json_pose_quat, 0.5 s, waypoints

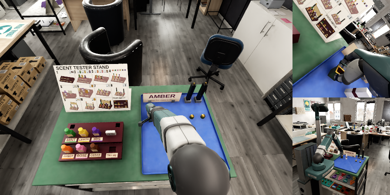R -10 654 53, 6 1 -100, -16 99 0, 21, tips 15 29 124, 21 64 125, 4 65 125. Base. Head 87 53. Camera -56 248 776, 3 60 -80, 100 -5 0
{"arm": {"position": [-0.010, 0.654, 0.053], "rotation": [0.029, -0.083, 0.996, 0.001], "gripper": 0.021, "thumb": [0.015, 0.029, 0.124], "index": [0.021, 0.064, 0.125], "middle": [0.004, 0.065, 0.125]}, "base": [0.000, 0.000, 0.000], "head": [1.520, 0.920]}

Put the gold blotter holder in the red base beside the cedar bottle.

{"arm": {"position": [0.024, 0.592, 0.104], "rotation": [0.029, -0.058, 0.998, 0.002], "gripper": 0.006, "thumb": [0.016, 0.047, 0.118], "index": [0.021, 0.052, 0.121], "middle": [0.004, 0.060, 0.123]}}
